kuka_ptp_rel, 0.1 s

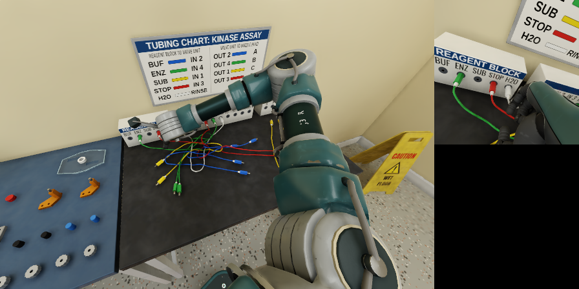R joints 109 51 -125 113 -135 63 -61, 592 -196 73, 22 19 -96, 81 -58 7, 10, tips 17 29 106, 18 65 108, 7 43 74, -10 40 66, -21 39 59. Torso joints 661. Base. Head -41 46. Camera 114 -56 533, 53 -45 -72, -65 -76 0

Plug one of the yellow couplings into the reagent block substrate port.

PTP_REL {A1 -0.78, A2 3.18, A3 0.66, A4 -0.82, A5 4.19, A6 -6.94, A7 -11.86}
GRIP(9.5)
